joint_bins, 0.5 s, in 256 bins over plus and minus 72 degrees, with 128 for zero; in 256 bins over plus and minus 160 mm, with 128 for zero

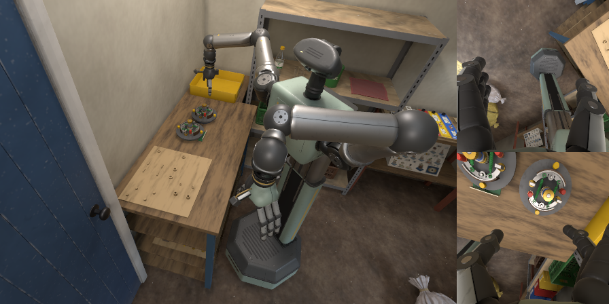R joints 60 127 -81 91 -75 17 170, 99 -741 264, 0 0 -100, -38 -93 0, 89, tips 0 -54 145, 23 103 129, 0 53 147, -23 102 129. L joints 155 32 -138 100 -79 49 -130, 493 265 508, 0 0 -100, 0 -100 0, 126, tips 0 76 145, 23 -74 147, 0 -74 147, -23 -74 147. Torso joints 842. Base. Camera 809 546 1135, -42 -58 -70, -85 52 8

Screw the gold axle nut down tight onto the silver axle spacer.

done
